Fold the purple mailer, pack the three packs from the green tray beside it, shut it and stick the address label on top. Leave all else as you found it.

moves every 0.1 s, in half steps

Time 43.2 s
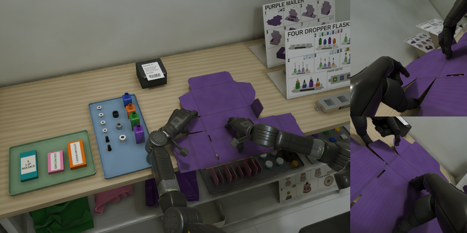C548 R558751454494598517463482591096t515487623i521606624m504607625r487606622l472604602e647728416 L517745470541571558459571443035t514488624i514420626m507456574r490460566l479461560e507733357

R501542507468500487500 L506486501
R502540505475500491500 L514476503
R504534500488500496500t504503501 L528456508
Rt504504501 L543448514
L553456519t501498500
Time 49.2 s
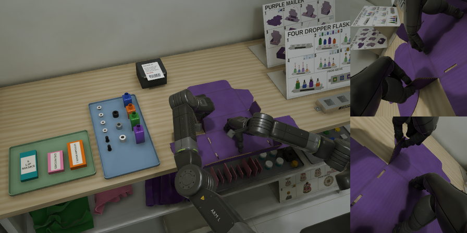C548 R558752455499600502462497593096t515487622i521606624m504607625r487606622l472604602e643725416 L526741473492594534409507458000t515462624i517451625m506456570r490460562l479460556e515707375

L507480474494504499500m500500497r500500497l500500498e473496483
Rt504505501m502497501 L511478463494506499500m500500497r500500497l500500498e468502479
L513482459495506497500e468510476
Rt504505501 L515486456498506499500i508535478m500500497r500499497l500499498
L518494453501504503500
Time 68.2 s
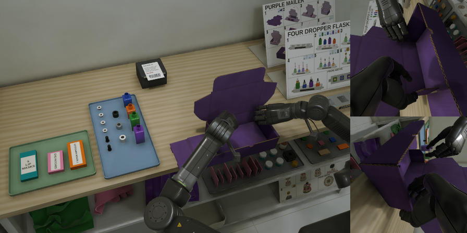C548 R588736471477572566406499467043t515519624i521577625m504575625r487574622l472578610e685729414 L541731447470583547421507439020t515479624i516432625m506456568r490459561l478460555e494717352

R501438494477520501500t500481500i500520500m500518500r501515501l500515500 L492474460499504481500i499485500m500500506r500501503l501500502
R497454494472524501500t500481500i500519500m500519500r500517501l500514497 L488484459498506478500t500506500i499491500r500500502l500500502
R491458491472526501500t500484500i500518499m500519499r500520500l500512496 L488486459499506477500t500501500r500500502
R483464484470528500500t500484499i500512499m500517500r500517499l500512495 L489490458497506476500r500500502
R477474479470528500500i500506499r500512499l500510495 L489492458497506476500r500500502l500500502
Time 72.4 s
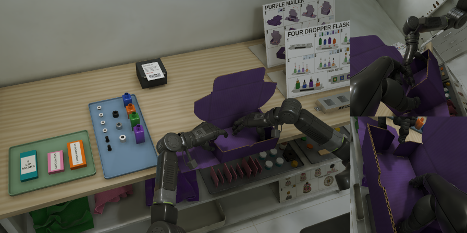C548 R573752457497600502409496541096t515487622i521606624m504606625r488606621l472604602e662732416 L542738440554579530432562461035t516488625i515420625m506456575r490460566l479461560e495732343

L567500527500516500500t498499500
L572500509500518500500
Rt502505501 L572498489502518501500t499498500e516502517
Rm499506501 L566498470502518501500
Rt502506502 L546498470500512500500
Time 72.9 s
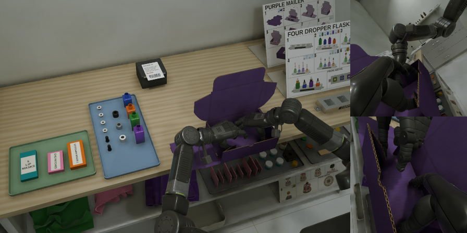C548 R573752457497600502409497541096t515488623i521606624m505607625r488606621l472604602e662732416 L560738438558579522426562473034t513487625i515420625m506456575r490460566l479461560e501732351

Rt502506501 L522502484498506499500t501498499
Rt502504501m498505500 L481498510
L438492535t502498500
L420478539498492499500t502500500
L432470525496482500500
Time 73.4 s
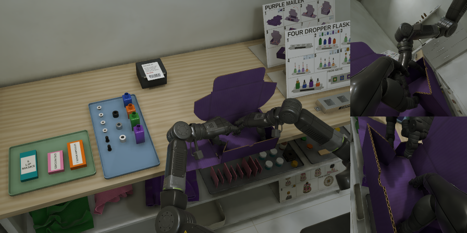C548 R573752457497600502409496541096t515488622i521606624m504606626r488606621l472604602e662732416 L551736442558579522427562472032t514485624i515420625m506456575r490460566l479461560e502730354

L449464511490472502500t501501500
L461464504490466502500
L467466498490464502500e457480457
L467472489488464501500
Rm498504500 L466480482488464501500
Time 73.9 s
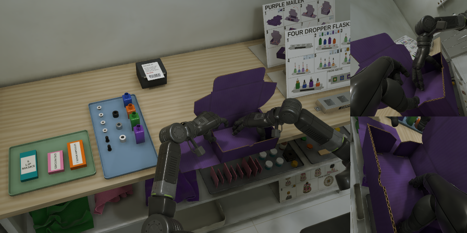C548 R573752457497600502409497541096t515488623i521606624m504607625r488606621l472604602e662732416 L540727442550582530437557447033t515486624i515420625m506456575r490460566l479461560e492725345

L471492473488464501500
Rm498504499 L474502468488462501500
L476508464488462501500
L476510464490464502500
Rm499503500 L478512465488464501500
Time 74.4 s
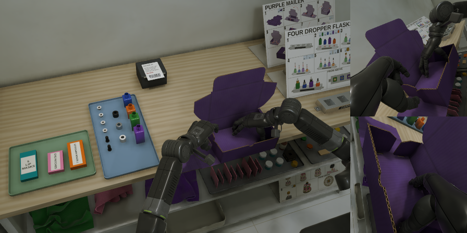C548 R573752457498600502409497541096t515488623i521606624m504607624r488606621l472604602e662732416 L532728433536586537461550423033t515486624i515420625m506456575r490460566l479461560e483720328

L479512464488464501500
Rm499503501 L479512464488464501500
L477512463488464501500
L477512463488464501500e488478455
L477512463488464501500
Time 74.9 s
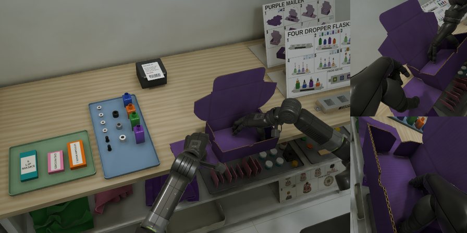C548 R573752457498600502409497541096t515488623i521606624m504607625r488606621l472604602e662732416 L526731423523589538488542410033t515486624i515420625m506456575r490460566l479461560e478714315

L476512464488464501500
Rm499502501 L482510474491472500500
L490504488
L498500499498496499500
hold
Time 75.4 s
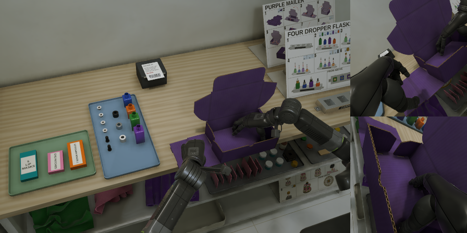C548 R573752457498600502409497541096t515488623i521606624m504607625r488606621l472604602e662732416 L523732418518591537503538407033t515486624i515420625m506456575r490460566l479461560e478712309

Rm499502502
hold
hold
Rm500502501 L500504504
L499504506
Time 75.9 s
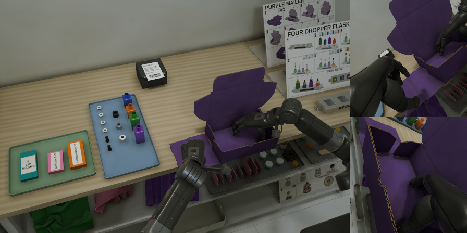C548 R573752457497600502409496541096t515488623i521606624m504607626r488606621l472604602e662732416 L523733418518591537503537407033t515486624i515420625m506456575r490460566l479461560e478712309

Rt503504500
hold
Rm499501500
Rt503504501
hold
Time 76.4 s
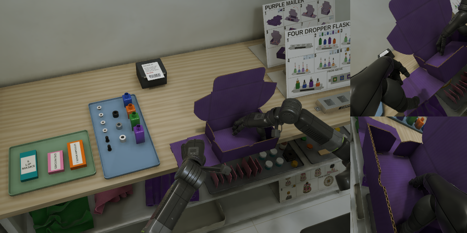C548 R573752457497600502409497541096t515487622i521606624m504607625r488606621l472604602e662732416 L523733418518591537503537407033t515486624i515420625m506456575r490460566l479461560e478712310

Li500499500
Lt500504501i500495501m500500505r500500501
Rm499501501 Lt500512501i502488501m499497522r500501515l501502506
Lt500520500i505480500m498474543r498485543l500498528
Rt502505501 Lt500521498i506480498m498451543r497457553l496473546
Lt500515498m499442527r496435538l492438536
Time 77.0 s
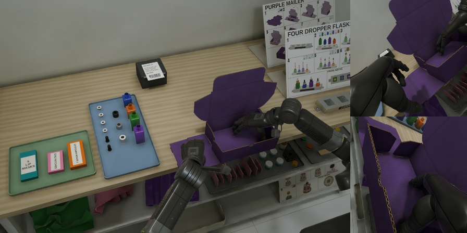C548 R573752457497600502409497541096t515487622i521606624m504607625r488606621l472604602e662732416 L523733418518591537503537407073t515505625i519399626m504434617r488448609l479459589e478712310

Rm499500501 Lm500467508r499447513l491440515
Lm500482500r500473500l497465498
Lr501491498l500488495
Lm500494500l501494497
Lm500498500
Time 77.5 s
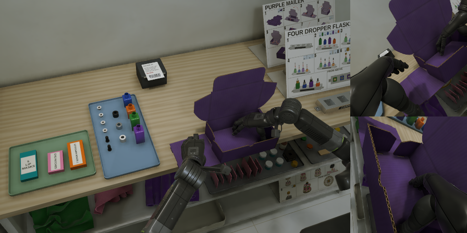C548 R573752457497600502409497541096t515487622i521606624m504607625r488606621l472604602e662732416 L523733418518591537503537407096t515512623i521395624m504394625r487394622l472398604e478712310

L499502502
L497520485506492497500
Rm499499501 L492546460515482492500
L492560443522476489500
L494560443523478487500
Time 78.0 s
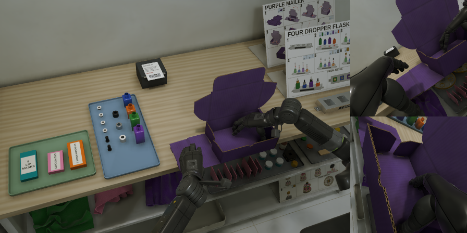C548 R573752457497600502409497541096t515487622i521606624m504607625r488606621l472604602e662732416 L521740411517586547514545412096t515512623i521395624m504394625r487394622l472396602e478712298

L497558446520478488500
L495558450520478488500
Rm500499502 L495562454520478488500
L496572469523478487500e527554462
Rm500498502 L499584486523476487500
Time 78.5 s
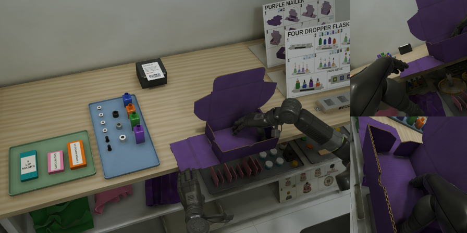C548 R573752457497600502409497541096t515487622i521606624m504607625r488606621l472604602e662732416 L520753400516575564533557425096t515512623i521395624m504394625r487394622l472396602e482718284

L502590513523478487500
Rt503504501 L505586530517480489500
L505554525510488494500
hold
Rm500498501
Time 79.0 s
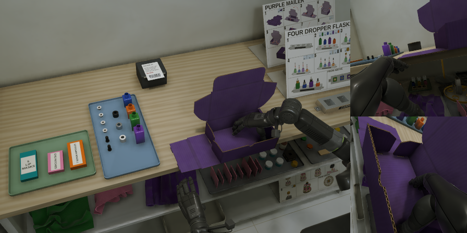C548 R573752457497600502409497541096t515487622i521606624m504607625r488606621l472604602e662732416 L520770403511563577549564441096t515512623i521395624m504394625r487394622l472396602e495741282

L501500503
hold
hold
hold
hold
Rm500497502
Rt503504501
hold
Rm500497501
hold
Rt504505501
hold
hold
hold
hold
Rm499496502
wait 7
Rm500495502
hold
hold
hold
hold
hold
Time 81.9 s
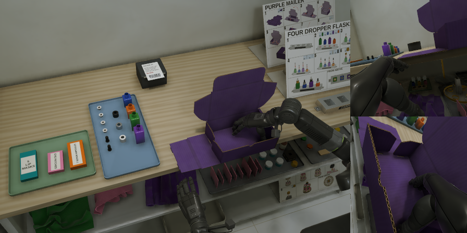C548 R573752457497600502409497541096t515487622i521606624m504607625r488606621l472604602e662732416 L521770403511563577549564441096t515512623i521395624m504394625r487394622l472396602e495741282

L487500536t500497501i500503501m500503500r500503500l500502501
Rm500495503 L477496565t500492501i500509501m500509500r500509500l500506503e494514549
L479474557498502504500t500489501i500511501m500512500r500512500l500508504
L490452527494504506500t500488500i500512500m500512500r500512500
L498438508494504506500t500488500i500511500m500512500r500512500l500505502
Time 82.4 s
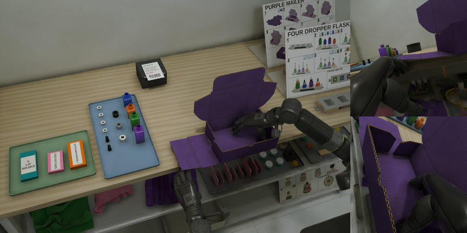C548 R573752457497600502409496541096t516487622i521606624m504606626r488606621l472604602e662732416 L517767412510564576548564440083t515503624i521405626m504404625r488404622l472402606e492740290

L501432507494504506500t500488500i500511500m500512500r500512500l501507503
Rm499495501 L507426513493506510500t500494500i500502500m500501500r500506500l501509503
L516424517489508512500t501482499i500507500m500503500r500505500l500510502
L521428525482514513500t502469495i500514499m500508499
L524434531476520515500t503461490i499520497m500513498
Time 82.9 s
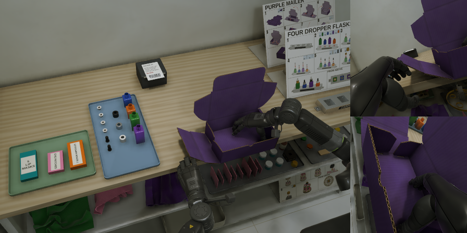C548 R573752457497600502409497541096t516487622i521606624m504607625r488606621l472604602e662732416 L520747415509571569537562431043t516478624i521423626m504417625r488417622l472416610e484728297

L525444534474524515500t499510501i500496500m500502500
L527452535474524515500i501486501
L524466531477520513500i501481501
Rt502504501m502494502 L520476526484518509500i501488499
L516482522489518508500m500499500
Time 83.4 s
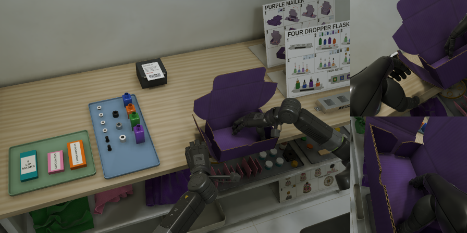C548 R573752457497600502409497542096t517488622i521606624m503607625r488606621l472604602e662732416 L525737421511585552516550415054t515487625i521415625m504419625r488418622l472416609e480719311

L515482524490518510500
Rm502494501 L520480531486522513500i500500501
L527478539484526517500i500501501
L524482536487526516500i500503501
Rt501504501m502494502 L518488526493522512500i500503500
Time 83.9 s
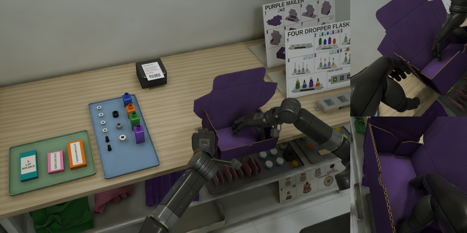C548 R573752457498600502409497542096t517487622i521606624m503607625r488606621l472604602e662731416 L530733428510591541495542409056t515488624i521414626m504419625r488418622l472416609e480714323

Rm502494502 L512494520497518510500i500503500
L514494521497520510500
Rm503494502 L519494528495526513500i500501500e506478540
L524494536496532516500e510478549
L517496536500536518500
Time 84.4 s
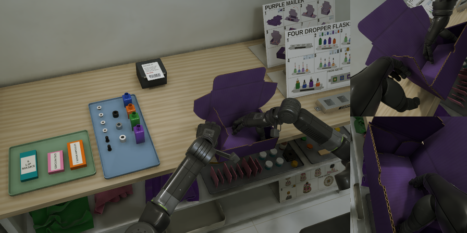C548 R573752457498600502409497542096t517487622i521606624m503607625r488606621l472604602e662732416 L533731433508593535472536411053t515488624i520421625m504419625r488418622l472416609e481710332

L511498531503536515500i501495500
Rt500504501 L505502528504536514500i502491500
Rm503493503 L505504528504536514500i502489500
L507506529506538514500i502488501
L509506530507538513500i502489501
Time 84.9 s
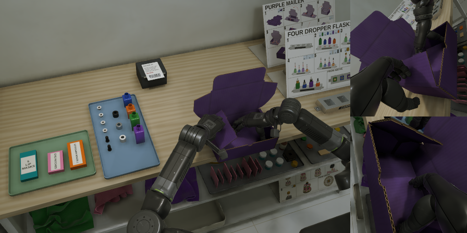C548 R573752457497600502409497542096t517487622i521606624m504607625r488606621l472604602e662732416 L535731441507593536441533426052t515488625i521422624m504419625r488418622l472416609e484709339

L510508528507536513500i501491501
L508512527507536513500
L509516525508534515500
L513516527508532518500i500499500
Rt499504501 L514520525508530520500i500501500
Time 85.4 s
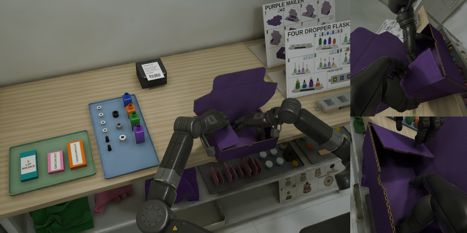C548 R573752457497600502410496542096t517487622i521606624m504607626r488606621l472604602e662732416 L537733448507591540416527453057t515488625i522413626m504419625r488418622l472416609e490711349

L512520524508528520500i500502500
Rm502493501 L507518517506518523500i500503500
L503514511503508529500
Rt498505501 L501512507502502530500i499503500
L502512505501502528500i499504500e504476514
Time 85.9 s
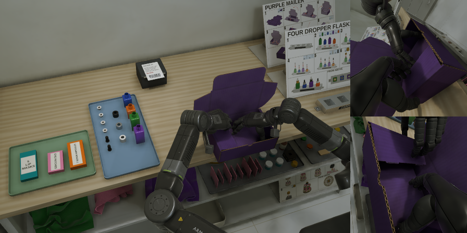C548 R573752457497600502410497543096t517487622i521606624m504606625r488606621l472604602e662732416 L538737452494590543406509467056t515488624i522415625m504419625r488418622l472416609e494710355

L501506503501500519500i499504500
Rt498505500 L499502502i500504500
Rm502493502
Li500504500
Rt497505501 Li500505500
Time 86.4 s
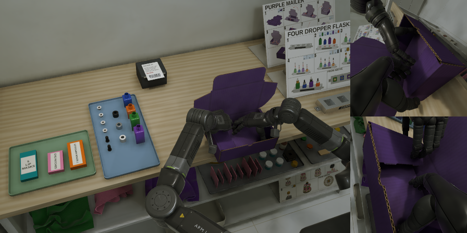C548 R573752457498600502410497543096t517488622i521606624m504607625r488606621l472604602e662732416 L538738453487589544406502467055t515488624i521417626m504419625r488418622l472416609e494707356

hold
Li500505499
Rt497505501m502492503
Li500505499
hold
Rt496505501
Rm502491502 Li501503500
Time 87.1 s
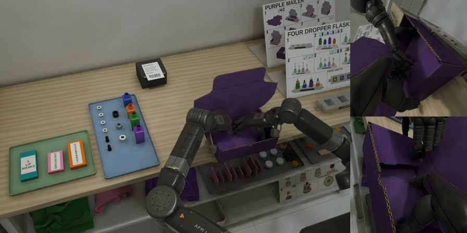C548 R573752457497600502410497543096t517488622i521606624m504607626r488606621l472604602e662732416 L538738453487589544406502467054t515488624i521419625m504419625r488418622l472416609e494707356

Li501503501
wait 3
Rt496505501
Li500502500
Rt495505501
hold
hold
Rt495506500m503492501
hold
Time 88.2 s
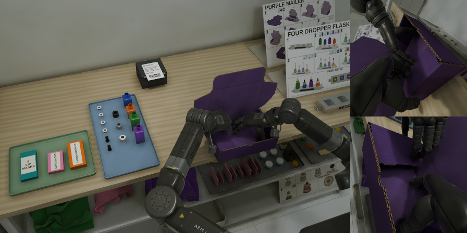C548 R573752457497600502410497543096t516487622i521606624m504607625r488606621l472604602e662732416 L538738453487589544406502467054t515488625i521419626m504419625r488418622l472416609e494707356

Rt495506501 Li501501499
Rt494506501
Rm503491502
hold
Rt494507501m503492503 Li500502500
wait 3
Rm503491502 L502510505499504502500t500497500i500504501m500503500r500503500l500503500
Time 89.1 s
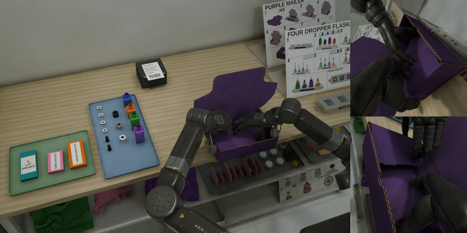C548 R573752457497600502410497543096t516488622i521606624m504607625r488606621l472604602e662732416 L538738453487589544406502467054t515488625i521419625m504419625r488418622l472416609e494707356

Rt493506501 L502518508498504504500t500495500i500505501m500505500r500505500l500504500
L502522510499504502500i500505500m500505500r500505500l500504500
R505532496 L501518507t500496500i500502500m500505500r500505500l500504500
L500514504503500499500t500496500i500499500m500505500r500505500l501504500
Rt493507501 L500512504503500499500t500501500m500505500r500505500l501504500
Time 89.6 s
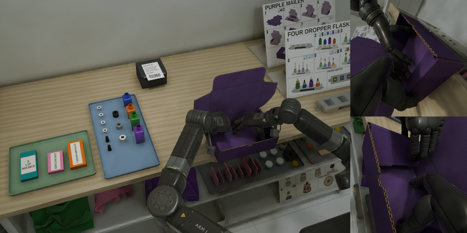C548 R573752457497600502410497543096t515487622i521606624m504606625r488606621l472604602e662732416 L538742454487589544405502469044t515483625i521423625m504426625r488425622l472423609e495709357

L498512504503502499500m500505500r500505500l500504500
Rm504491502 L500514504503502499500m500505500r500505500l500504500
Rt493506500 L500514504503500499500t501491499i500504500m500501500r500502500
L498514504503500499500
L496510503
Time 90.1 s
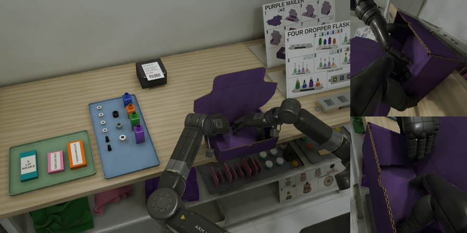C548 R573752457497600502410497543096t515488622i521606624m504607625r488606621l472604602e662732416 L538745455488587547405503470041t515482624i521423626m504429625r488431622l473428609e495711356

Rt493506501 L496510500502500501500t501490499i500505499m500503499r500501500l500502500
Rt494506501 L496508500t501490499i500506499m500504499
L494508499t501490499i500507499m500505499r500502500l500502500
L493506501t501490498i500507499m500506499r500502500l500502500
Rt495507501 L491506500t502490498i500507499m500506499r500502500l500503500
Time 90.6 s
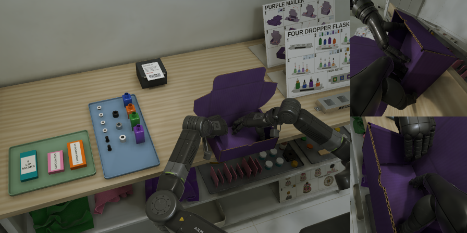C548 R573752457497600502410497543096t514487622i521606624m505606625r488606621l472604602e662732416 L537746454488587548405503470032t514476624i521427625m504431625r488432622l472430609e494712355

L488506498502500501500t502489498i500507499m501506499r500502500
Rt495506501m502492503 L488506498503500499500t502490498i500507499m501506498r500502500l500503500
L492502498502500496500t501491498i500507499m500507498r500503500
Rt495506501 L496498500503500495500t501492498i500508498m500509497r500503500l500503500
Rm502493502 L496498500503500495500t501491498i500508498
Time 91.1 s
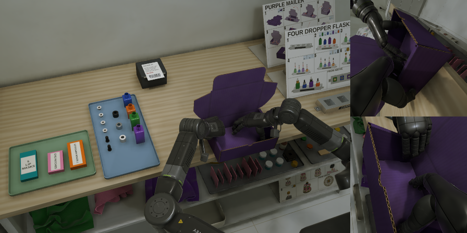C548 R573752457497600502410496543096t514488622i521606624m505606626r488606621l472604602e662732416 L535747454489586549405505471020t515468622i521432625m504435625r488436622l472434609e493714353

L496498500501500494500t501490498i500509498m500510497r500502500l500502500
L496496500501500494500t502488497i499510498
Rt496505501 L497496501501500494500t502487496i499511497m500512496r500503500l500502500
L496496500504498493500t502485495i499512497m501513495r500504499
Rm501493501 L496496500504498493500t502483495i500513497r500505498l500502500
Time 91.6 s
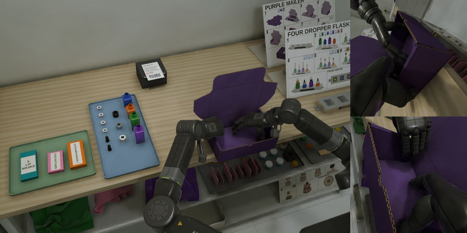C548 R573752457497600502410496543096t515488622i521606624m505606626r488606621l472604602e662732416 L535747454494586550405510471018t515468623i521434625m503436625r488438622l472437609e493715352

L496494500504500493500t503482494m501513495
Rm501494501 L495494502501500494500t503480493i500513496m501514494l500501500
Lt503478492i499514495m500515494l500502500
L496494500501498498500
Rm501494502 Lt503477491i499515495
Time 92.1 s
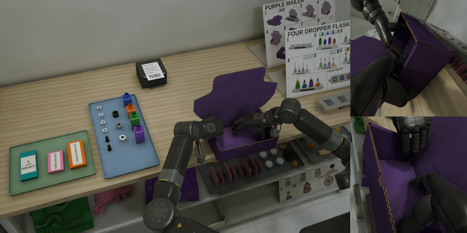C548 R573752457497600502410497543096t515488622i521606624m504606625r488606621l472604602e662732416 L535747454498586551405515472017t515467623i521435625m503437626r487438622l472439609e493716351

Lt504475491m501515493
hold
Rt497505500m501495502 Lt504473490i500516495m502516493r501505498
Lt504473488i500516494m501517492l501502500
Lt504472488i499515495r501505498l501503499
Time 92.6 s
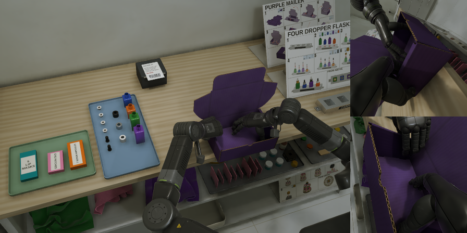C548 R573752457497600502410497542096t515488622i521606624m504606625r488606621l472604602e662732416 L534747454498586551405515471010t515465623i521439624m505440625r488439621l472440610e493716351

L502494501502500496500t503472487m500515493l501504499
Rt496505501 Lt503472487r500502500l500505499
Rt496506501 L502492501503498495500t504470486m502513495
hold
Rt497506502 Lm501513494r500503499l501505499
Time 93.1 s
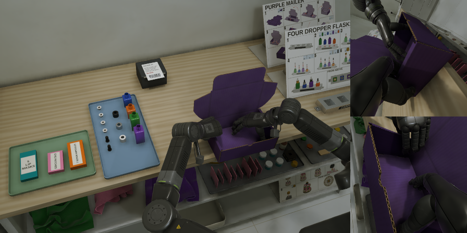C548 R573752457497600502409497542096t514487622i521606624m504606625r488606621l472604602e662732416 L534746454499585552406517471004t516463623i520445623m505444625r488441621l472440610e493717350

hold
Rm501496502
Rt497505501
Lt503469485r500504499l501506498
hold
Rt498505501m502497502
hold
Li500508497m502513493r501505498
Rm501497502
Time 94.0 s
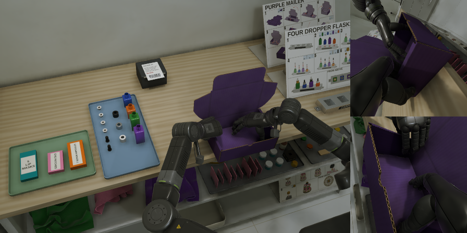C548 R573752457497600502410497542096t515488623i521606624m504606625r488606621l472604602e662732416 L534746454500585552406517472004t515464623i520445623m503444625r487442621l472441610e493717351

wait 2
Rm501498502
Lt502469485i500507498l500506499
Rt498504500
Rm501498501
hold
Rt497504501
